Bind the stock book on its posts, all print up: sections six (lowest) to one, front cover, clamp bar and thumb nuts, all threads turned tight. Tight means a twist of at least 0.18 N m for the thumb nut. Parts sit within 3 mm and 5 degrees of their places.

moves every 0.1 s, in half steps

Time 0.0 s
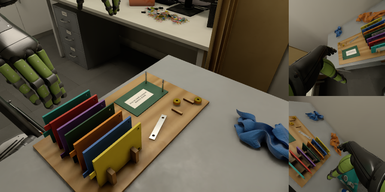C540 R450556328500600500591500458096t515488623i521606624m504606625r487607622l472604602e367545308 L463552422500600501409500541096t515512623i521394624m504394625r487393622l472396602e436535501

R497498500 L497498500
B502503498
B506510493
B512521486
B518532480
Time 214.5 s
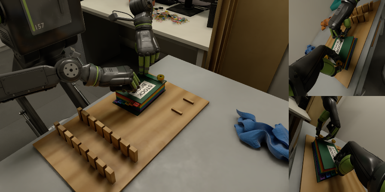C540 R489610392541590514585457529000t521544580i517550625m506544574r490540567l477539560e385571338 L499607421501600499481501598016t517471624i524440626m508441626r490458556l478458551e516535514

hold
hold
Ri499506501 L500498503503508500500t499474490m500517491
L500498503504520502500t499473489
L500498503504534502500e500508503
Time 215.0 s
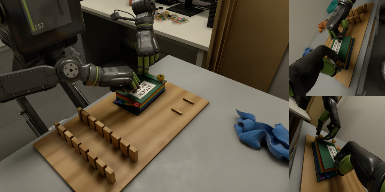C540 R489610392541590514585457529000t521544580i517550625m506544574r490540567l477539560e385571338 L498607421500600500492500600015t516471624i524440626m505441626r490457556l478458550e516534514

L500498503503544500500
L500498503501554502500e504524505
L500498503501560502500
L500498503501564502500m500518490
L500498503501566502500
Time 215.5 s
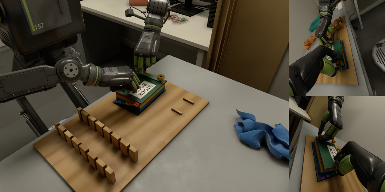C540 R489610392541590514585457529000t521544580i517551625m506544574r490540567l477539560e385571338 L498607421501600501543499590016t516472624i524440626m509441626r490457556l478458550e517540514

L498498501501562502500
L495498504501554502500
L497498505501542502500
Ri499505501 L498498504501530502500
L498498504501518502500t499470489i498515494
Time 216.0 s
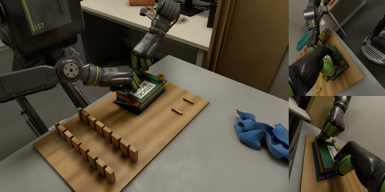C540 R489610392541590514585457529000t521544580i517551625m506544574r490540567l477539560e385571338 L498607421500600500575500566016t515473624i523440626m509442625r490457556l478458550e519545508

hold
Ri499504501
L500498503
Lt501470489i497513495m496519490
Ri499503500 L500498503501508502500
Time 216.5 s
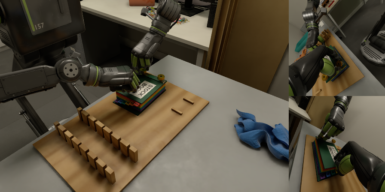C540 R489610392541590514585457529000t521544580i517552626m506544574r490540567l477539560e385571338 L498607421500600500576500565015t513472624i525442625m504443625r490457556l478458550e519545507

R500514497i500502500 L500498503501518502500
L500498500501532502500t503471489m504514492
Ri499503500 L499498498501542502500
L497498500500552500500t500479493i497510496m504512494e503502452
L494498502502560499500t497478492i496511496m500513493
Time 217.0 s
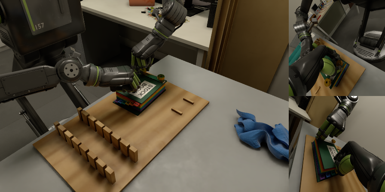C540 R490610392541590514585456529000t521544580i517550625m506544574r490540567l477539560e385571338 L498607421500600500594500533014t518471624i526440626m505444625r490457556l478458550e520547499

R497512497 L494498505502560499500t496475490i496513495m499514492
Ri499504501 L495498504501552502500t496472489i496515494m500515492
L495498504501540502500m501514492
L494498502500528500500t495472489
L494498502500516500500e498494483
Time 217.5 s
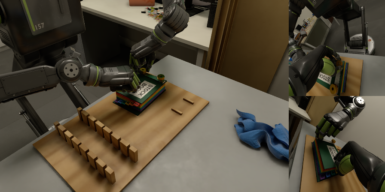C540 R490610392541590514585456529000t521544580i517550625m506544574r490540567l477539560e385571338 L498607421500600500600500496013t518471624i525441626m503445624r490457556l478458550e520548489

Ri499503500
L497498503
hold
L497498503501502502500t494470488i496516494m501514492
Ri499504501 L497498503500508500500t494468486m501515491
L496498501500516500500i496517493
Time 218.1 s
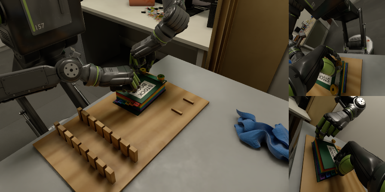C540 R490610392541590514585457529000t521544580i517550625m506544574r490540567l477539560e385571338 L498607421499600500600501492012t517471624i524441626m502446624r490457556l478458550e520547488

L496498501500522500500m503515491
Ri499503500 L495498504502526499500t495467486i496517493m498516491
L498498507502528499500
Ri500501500 L500498506502528499500
L500498506500528500500t502466486i497514494
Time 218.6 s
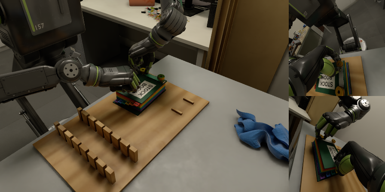C540 R490610392541590514585456529000t521544580i517551625m506544574r490540567l477539560e385571338 L497607421500600500595500470015t511473624i525442625m509444624r490457556l478458550e519548482

Ri499502500 L498498504500528500500e496494480
R497514497 L500498503502518499500t505466487m496516491
hold
hold
hold
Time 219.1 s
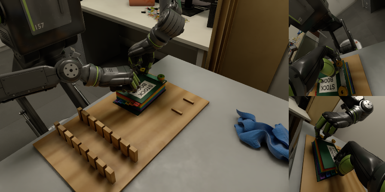C540 R490610392541590514585456529000t521544580i517551625m506544574r490540567l477539560e385571338 L498607421500600501591500458014t510472624i525441625m505445624r490457556l478458550e518547479

L498498501498508501500t506466486i496515494
L497498503498518501500
L497498503500524500500
L497498503500526500500t507466486
L498498504500528500500
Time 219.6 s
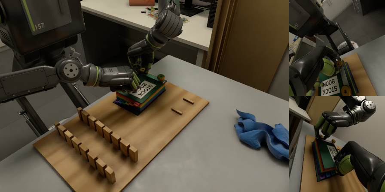C540 R490610392541590514585456529000t521544580i517551625m506544574r490540567l477539560e385571338 L498607421500600500583500445014t513473624i525441625m505446624r490457556l478458550e518548477

L498498504500530500500
L498498504500530500500
L498498504500526500500e495494486
L498498504500516500500
Lt500465485i496517493m500512493
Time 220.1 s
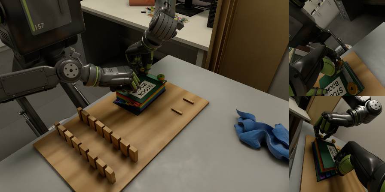C540 R489610392541590514585456529000t521544580i517551625m506544574r490540567l477539560e385571338 L498607421499600500569500427014t517473624i525441626m505447623r490457556l478458550e517547473

L498498504502502499500
L498498504
L498498501500500500500
hold
Lt499466486i496518493
hold
L498498501
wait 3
Ri499503500 Lt499467487i497518493
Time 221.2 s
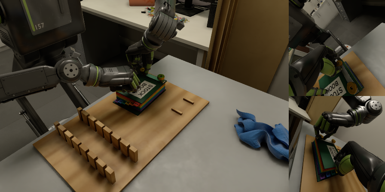C540 R490610392541590514585456529000t521544580i517551625m506544574r490540567l477539560e385571338 L498607422500600500568500427013t516472624i524440626m501448623r490457556l478458550e516547472

L497498503500496500500t498484495i498509497m503506497
L495498504502492499500t500501500i500499500m500499500
L495496504500484500500t500502500i499497500m499498500
L498496501500474500500t500503500i500495500m498496500
L500496503500458500500t500508499i501487499m498484501r500502502l500501502
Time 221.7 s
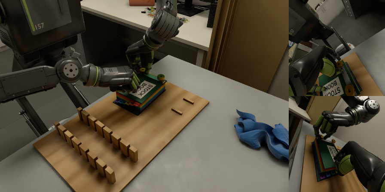C540 R489610392541590514585456529000t521544580i517551625m506544574r490540567l477539560e385571338 L497606422500600500579500438021t515477624i524437626m501445623r490457556l478458551e517547474

L501496502500444500500t500508500i500488500m501483502r500501504l500501503e510500542
L501498502500430500500t500505500m504486502r500502507l501502506
L502498499500422500500t499499500i499497500m504493501r500501506l501501503e510496560
L500500500498418501500m503497500r500500504
L500498500497418500500t500497500m502498500r500500502l500500502
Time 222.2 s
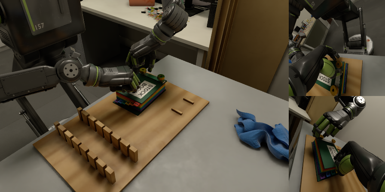C540 R489610392541590514585456529000t521544580i517551625m506544574r490540567l477539560e385571338 L498606422500600500600500502039t515481624i524426625m504428625r490459563l479460555e520547489

Ri500502500 L501496502500418500500m502499500r500500502
L503496500500418500500i500501500e498488571
L502498499500418500500r500500502l500500502
L500498500500418500500r500501501
L500498500498418501500
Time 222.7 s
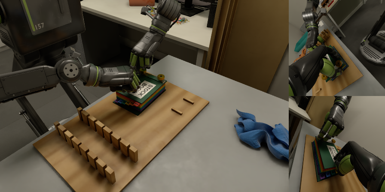C540 R490610392541590514585456529000t521544580i517551625m506544574r490540567l477539560e385571338 L498606422500600501571499571038t515480624i524427625m506427625r490460566l478460559e519545507

L500498500497420500500e488478553
Ri499502500 L499496498500424500500l501501501
L497496500500428500500
L497498500500432500500
L499498498500434500500
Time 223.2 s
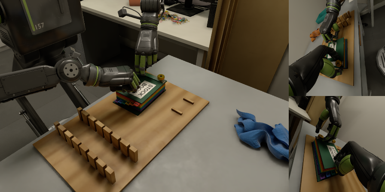C540 R490610392541590514585456529000t521544580i517551625m506544574r490540567l477539560e385571338 L498606422501600501511499599038t515480624i524427625m506427625r490460566l479461560e516539517

L500500500500432500500
L500500500500428500500
L500498497498422501500
L502498496498418501500
L502498496500418500500
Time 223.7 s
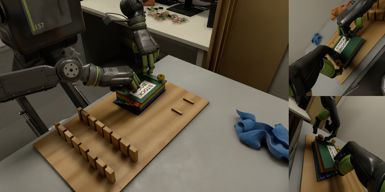C540 R490610392541590514585456529000t521544580i517551625m506544574r490540567l477539560e385571338 L499606422500600500445500583038t515480624i524427625m506427625r490460566l479461560e518540511

L500498497500418500500e510492420
L499500498500418500500
L500498497502424499500
L500500497502434499500
L499500498501450502500e495498443
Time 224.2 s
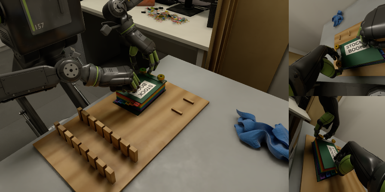C540 R490610392541590514585456529000t521544580i517551625m506544574r490540567l477539560e385571338 L499606421500600500405501531038t515480624i524427625m506427625r490460566l479461560e519540490

L498500501501466502500
L500498503500482500500
hold
hold
hold
L499502498t500496500i500505500m500505500
